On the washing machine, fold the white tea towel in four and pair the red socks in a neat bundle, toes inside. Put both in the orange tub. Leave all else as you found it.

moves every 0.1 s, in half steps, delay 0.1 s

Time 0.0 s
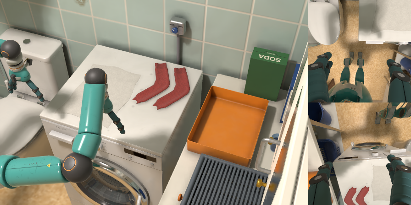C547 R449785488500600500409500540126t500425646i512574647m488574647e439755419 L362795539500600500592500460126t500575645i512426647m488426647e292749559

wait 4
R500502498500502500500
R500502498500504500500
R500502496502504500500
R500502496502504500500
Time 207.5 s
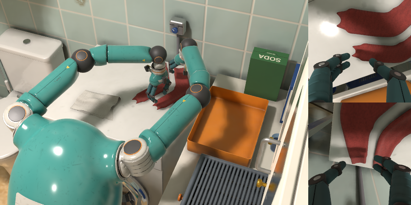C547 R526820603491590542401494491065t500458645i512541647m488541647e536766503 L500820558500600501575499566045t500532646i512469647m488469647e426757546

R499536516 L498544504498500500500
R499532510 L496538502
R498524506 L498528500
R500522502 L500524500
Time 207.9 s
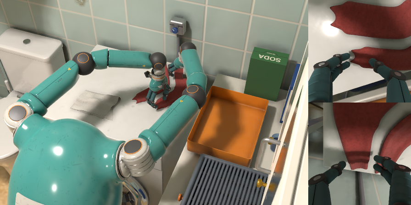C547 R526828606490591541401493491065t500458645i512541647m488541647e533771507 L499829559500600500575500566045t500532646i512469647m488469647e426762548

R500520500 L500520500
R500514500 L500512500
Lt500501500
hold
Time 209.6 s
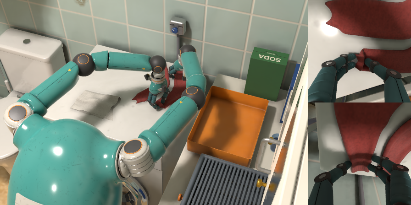C547 R526831606490590542401493491041t500472645i512536647m488526647e533773507 L499832559501600500575499566019t500520645i512484647m488483647e426764548

Rt500505500i500499500m500495500 Lt500496501i500505500m500505500
Rt500505500m500495500 L498510500t500495500i500505500m500506500
Rt500505500m500495500 Lt500495500i500505500m500506500
Rt500505500m500495500 Lt500495500i500505500m500506500
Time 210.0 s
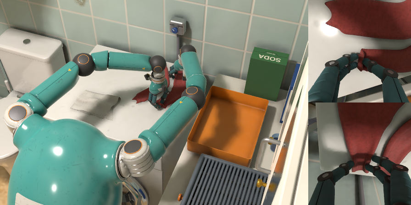C547 R526831606490590542401493491031t500479645i512536647m488519647e533773507 L499832559501600500575499566006t500514645i512491647m488490647e426764548

Rt500505500m500495500 Lt500496501i500505500m500506500
Rt500505500m500495500 Lt500496501i500506500m500506500
Rt500505500m500495500 Lt500501500i500506499m500506499
Rt500505500m500495500 Lt500499500i500502499m500503499
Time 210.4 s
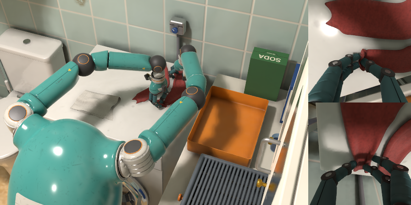C547 R526831606490590542401493491022t500485645i512536647m488514647e533773507 L499832559501600500575499566000t500511646i512495648m488496648e426764548

Rt500505500m500495500 Lt500487495i500511495m500511495
Rt500505500m500495500 Lt500476488i500518490m500519490
Rt500505500m500494500 Lt500469481i500524485m500524485
R502506500t500505500i500499500m500494500
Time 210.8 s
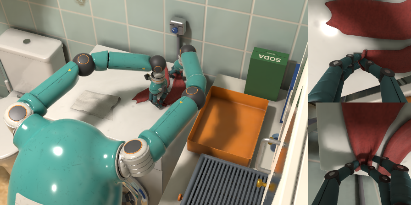C547 R526831606490590542401493491013t500491646i512536647m488508647e533773507 L499832559501600500575499566000t500509645i512496646m488497647e426764548

Rt500505500m500494500 Li500524486
Rt500505500m500494500 Lt500472482
Rt500502499m500497499
Rt500513493i500489499m500488494
Rt500524485i500479496m500479488
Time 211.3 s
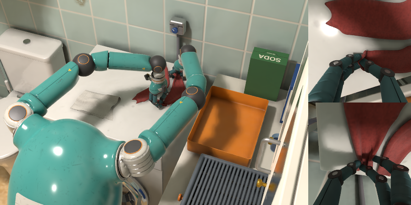C547 R526831606490590542401493491009t500494647i512536646m488505648e533773507 L499833559501600500575499566000t500509644i512496646m488497647e426764548

Rt500530479i500472493m500474484
Rt500524483
Rt500518488m500477487
Ri500489497
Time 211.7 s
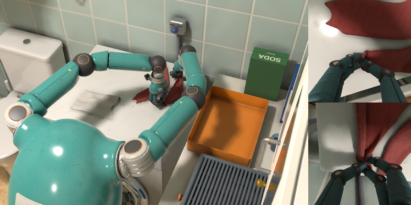C547 R526831606490590542401493491000t500507639i512519643m488499645e533773507 L499833559501600500575499566000t500509644i512496646m488497646e426764548

Rm500481489
Rt500517488i500487496
R500500502
R492488505 L496490504
R484470507502502500500 L491470511
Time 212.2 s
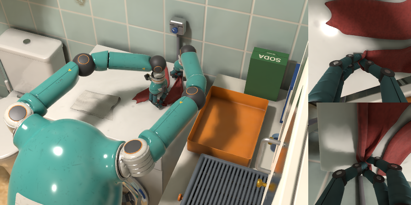C547 R526831606490591541401494491000t500509639i512520644m488495643e533773507 L499832559500600500575500566000t500509644i512496646m488497647e426764548

R481454509504500500500t500513491i500490497m500486492 L489450517
R478452508504500500500t500508495i500494499m500491495e494470500 L487442517
R478458508504500500500t500503499i500499501m500495498 L489448515
R484464507i500498500 L493458513
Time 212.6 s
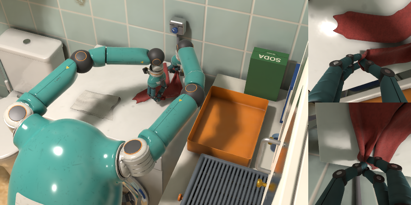C547 R522823607491590543401494491000t500509640i512520644m488495644e532769508 L497824562500600500575500566000t500509644i512496646m488497647e424759549

R492480503m500493497 L495476508
L498492504
R500500500
hold
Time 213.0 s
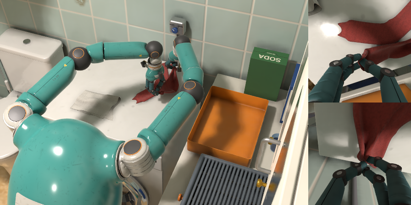C547 R520818608491589544401494492000t500508641i512521645m488496645e531766508 L496818564500600500575500566000t500509644i512496646m488497647e423757549

hold
hold
hold
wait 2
R489502517502500500500 L484504503
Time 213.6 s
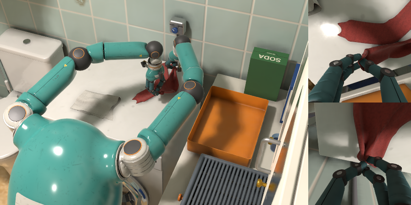C547 R520818608491589544401494491000t500508641i512521645m488496645e531766508 L496818564500600500575500566000t500509644i512496646m488497647e423757549

R480504535 L471510508
R471510544504502498500 L461516513
R469514544504502498500 L459520513
R470518534 L463522513
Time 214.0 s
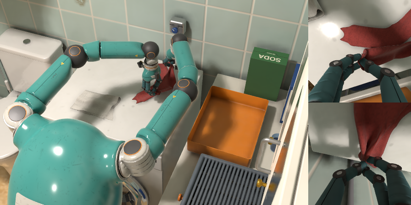C547 R516819614491589546400495492000t500508641i512521645m488496645e524768513 L491820565500600500575500566000t500509644i512496646m488497647e417756552

R472522524 L471520510
R475524516 L477520510
R475526514 L477520510
R477526512 L478522508
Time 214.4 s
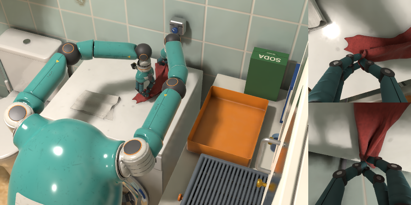C547 R510823620492588546400495492000t500508641i512521645m488496645e514772518 L484824567500600500575500566000t500509644i512496646m488497647e410757557

R481524509 L480518507502500500500
R488514505 L488512505
hold
hold
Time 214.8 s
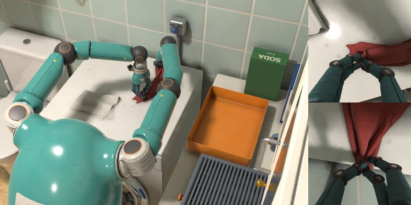C547 R506828622492588547400495492000t500508641i512521645m488496645e510775520 L480828569500600501575500566000t500509644i512496646m488497647e407758559

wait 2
Rt500500499i500499499m500497497 Lt500476486i500519489m500519489
Rt500481504i500506501m500515502 Lt500495496i500500497m500500497
Rt500461506i500514502m500531503 Lt500518501i500478500m500478500
Rt500457506i500516502m500536504 Lt500527501i500471500m500471500
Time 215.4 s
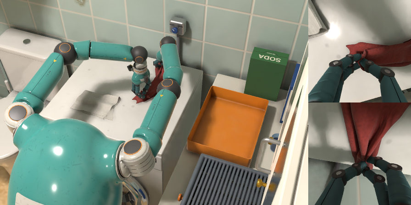C547 R506828622492588547400495492000t500506640i512522645m488496643e510775520 L480828569500600500575500566000t500509644i512496646m488496646e407758559

Lt500527502i500472501m500471501
Rt500481500m500523500 Lt500514500i500485500m500484500
Lt500504500m500494500
Li500499500
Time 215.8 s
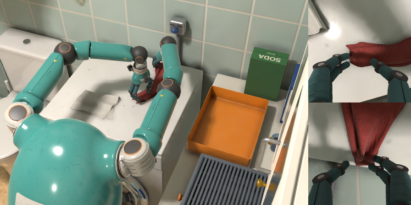C547 R506828622492588547400495492055t500463646i512537647m488534647e510775520 L480828569500600500575500566052t500536645i512466646m488466647e407758559

hold
Rm500501500
R500492496 L498496500
R501476492 L496492498
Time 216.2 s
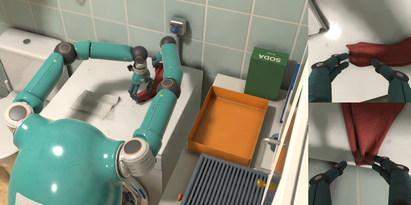C547 R506828622492588547400495492060t500461646i512538647m488538646e510775520 L480828569500600500575500566052t500535645i512466646m488466647e407758559

R503458484 L494488496
R504448474e546456475 L492488499
R511450459498504500500 L492490501
R520458440496510500500 L492494503
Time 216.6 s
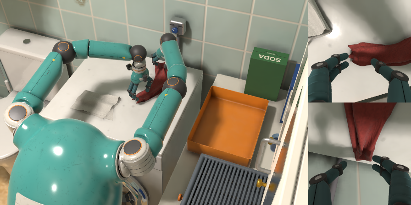C547 R507820619492588547400495492060t500461646i512538647m488538646e517769517 L479826569500600500575500566052t500535645i512466646m488466647e405757559

R531466422494516500500 L494496502
R539472403490522499500 L496498500
R542476393488524499500e571452425 L496500498e498500502
R544478389488524501500 L496500500e500494500
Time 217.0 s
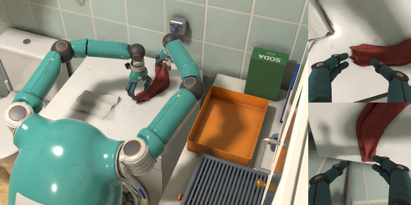C547 R513812602498590544400496504060t500461646i512538647m488538646e533759505 L477825569500600500575500566052t500535645i512466646m488466647e404756560

R546476388488524501500 L496500500
R546478386488524499500 L496500500
R544474393490524499500e541470423
R541478401490522499500e533476427 L496500500
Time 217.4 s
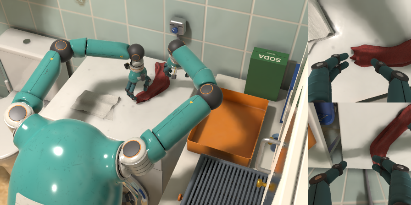C547 R523807578506593537403497522060t500461646i512538647m488538646e546751487 L477825569500600500575500566052t500535645i512466646m488466647e403755560

R533482421490518501500e524486442
R524490444492514501500e515492461
R514494467 L498500502
R505496486
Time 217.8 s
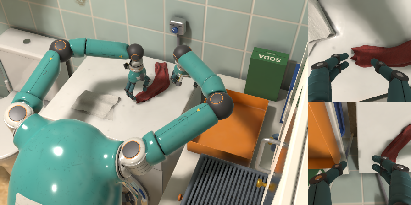C547 R530803561511595530407499536060t500461646i512538647m488538646e552748474 L476825569500600500575500566052t500535645i512466646m488466647e403755560

R500500498498500500500
hold
hold
hold
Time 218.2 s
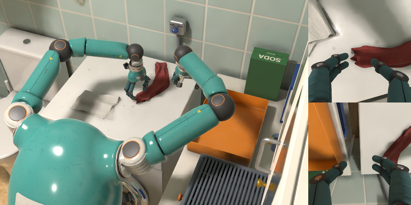C547 R531803559511595529407500537060t500461646i512538647m488538646e552747473 L476825569500600500575500566052t500535645i512466646m488466647e402755560

L502514498
L504528496
L504532496
L504526498
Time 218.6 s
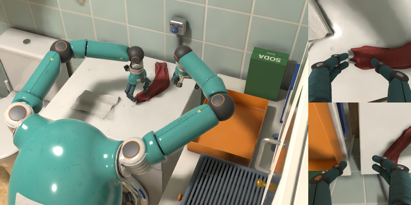C547 R531803559511595529407500537060t500461646i512538647m488538646e552747473 L476828569500600500575500566052t500535645i512466646m488466647e403756560

L502524498498500500500
L500522498
L500514500
hold
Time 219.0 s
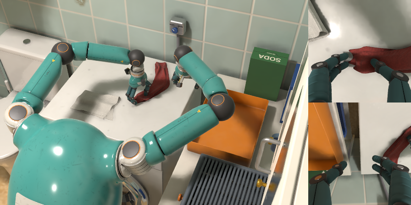C547 R531803559511595529407500537060t500461646i512538647m488538646e552747473 L477832568501600500575500566052t500535645i512466646m488466647e404759560

hold
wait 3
Lt500496501i500505500m500505500
L500512498
L498510498t500496500i500505500m500505500
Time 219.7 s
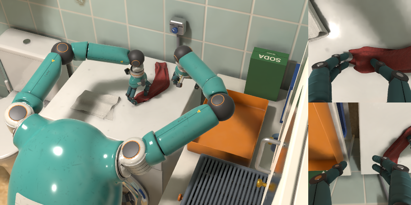C547 R531803559511595529407500537060t500461646i512538647m488538646e552747473 L477832569501600500575499566049t500534645i512468646m488468647e404759560

Lt500495500i500505500m500505500
L498510498i500505500m500505500
Li500505500m500505500
Lt500495500i500505500m500505500
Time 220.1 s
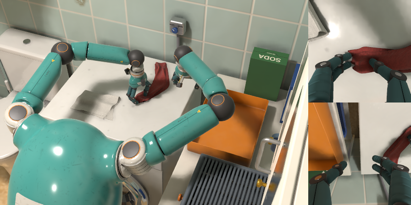C547 R531803559511595529407500537060t500461646i512538647m488538646e552747473 L477832569501600501575499566040t500531645i512474646m488473646e403759561

Li500505500m500505500
Li500505500m500505500
Lt500496500i500505500m500505500
Lt500496500i500505500m500505500
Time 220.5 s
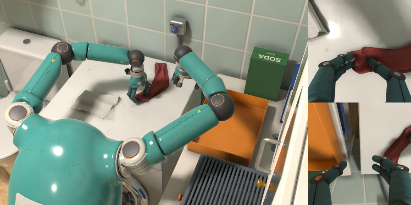C547 R531803559511595529407500537060t500461646i512538647m488538646e552747473 L477832569501600501575499566032t500529645i512479646m488479646e404759560

Lt500496500i500505500m500505500
Lt500496500i500505500m500505500
Lt500496500i500505500m500505500
Lt500496500i500505500m500505500
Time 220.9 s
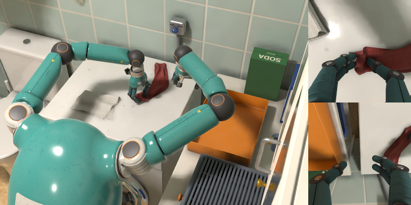C547 R531803559511595529407500537060t500461646i512538647m488538646e552747473 L477832569501600501575499566024t500526645i512485646m488485647e404759560

Lt500501500i500505500m500505500
Li500505500m500505500
Li500505500m500505500
Li500505500m500505500
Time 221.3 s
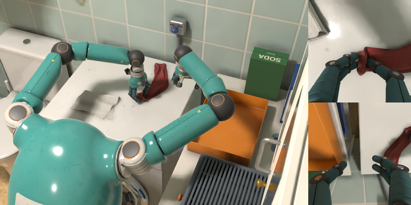C547 R531803559511595529407500537060t500461646i512538647m488538646e552747473 L477832568501600500575499566018t500525645i512491647m488491647e404759560

Lt500502501i500505500m500505500
Li500505500m500505500
Li500505500m500505500
Lt500497499i500504498m500503498
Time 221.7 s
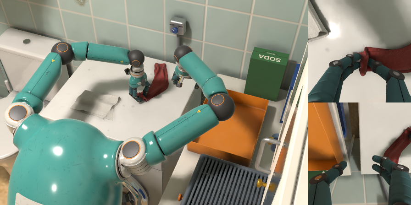C547 R531803559511595529407500537060t500461646i512538647m488538646e552747473 L477832568501600500575499566012t500526645i512496647m488496647e404759560

Lt500484496i500512494m500511494
Lt500473489i500519488m500519489
Lt500473488i500519488m500519489
Li500519489
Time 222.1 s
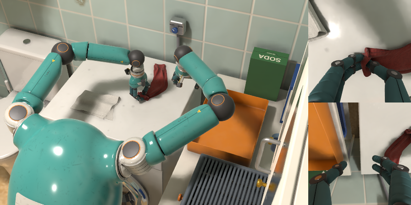C547 R531803559511595529407500537060t500461646i512538647m488538646e552747473 L477833568501600500575499566000t500519643i512502644m488503643e404759560

Lm500517490
Lt500476489i500519489
hold
L498506498m500518489
L497494492
L497478482
L498472472t500475488
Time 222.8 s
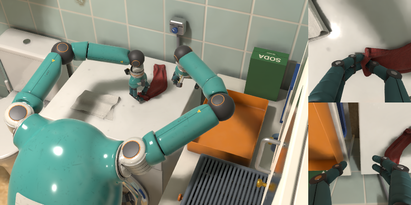C547 R531803559511595529407500537060t500461646i512538647m488538646e552747473 L477831567500600500575500566000t500518643i512502644m488503644e403758560

L497476464i500519488
L494486450500490502500
R500500500 L493494436500480500500
L493498424500476500500
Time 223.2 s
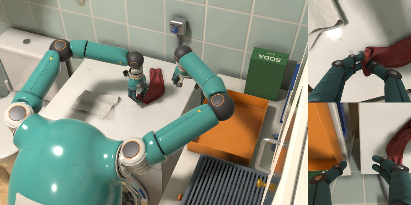C547 R531803559511595529407500537060t500461646i512538647m488538646e552747473 L476827558500600500572500570000t500518643i512502644m488503644e403755560

L492500416500476500500
L494500412498476500500
L492502414498478500500
L493500430498482500500e515478485
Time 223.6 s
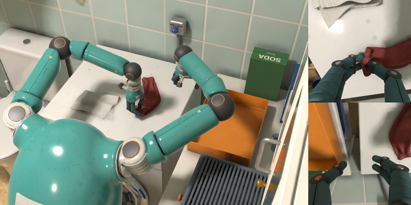C547 R531803559511595529407500537060t500461646i512538647m488538646e552747473 L474827540500600500558500581000t500518643i512502644m488503644e404750558

L494500448500486502500
L498500472
L499500490498498500500
L500500500
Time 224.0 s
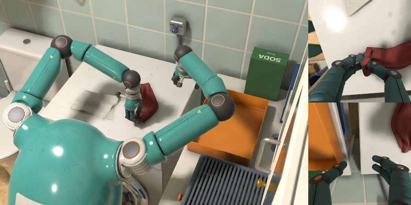C547 R531803559511595529407500537060t500461646i512538647m488538646e552748473 L474827531499600500551500586000t500518643i512502644m488503644e407747555

hold
hold
hold
L507480510
L513462519
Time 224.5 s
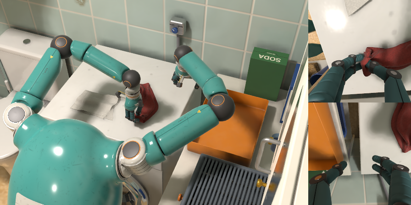C547 R531803559511595529407500537060t500461646i512538647m488538646e552748473 L474827531500600499551501586000t500518643i512502644m488503644e406747555

L518452529500498500500
L523454536496494502500
L525470540480480507500
L523488542463466513500
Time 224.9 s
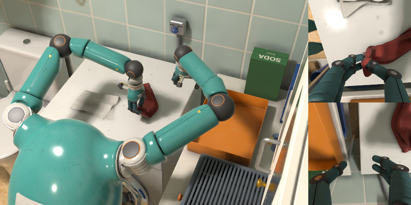C547 R531803559511595529407500537060t500461646i512538647m488538646e552748473 L477818537499600498550502587000t500518643i512502644m488503644e406745554

L521502545455460515500
L519508543457460515500i500520488
L517514539471470512500
L515518537484484507500
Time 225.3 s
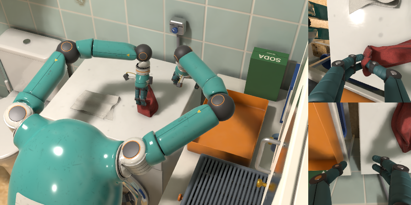C547 R531803559511595529407500537060t500461646i512538647m488538646e552748473 L482817546493593465520536591000t500518643i512502645m488503644e413758556

L511522537492492503500m500519489
L509524535498498500500
L506526532
L506522528t500475488
